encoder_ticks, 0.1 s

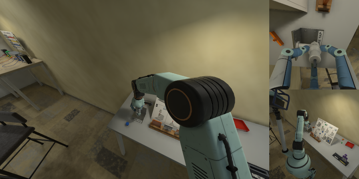R joints -28 32 86 -4 54 -108, 480 262 92, 0 0 -100, -75 66 0, 31, tips 0 -23 145, 22 14 147, -18 10 145. Torso joints 267. Base. Camera 58 224 666, 75 11 -65, 15 -99 0
1729,2415,3030,1997,2663,815,31,0,-23,145,22,14,147,-18,10,145,267,0,0,2048

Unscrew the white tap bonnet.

1732,2411,3036,1998,2663,519,16,0,-11,140,4,-4,136,1,7,136,267,0,0,2048
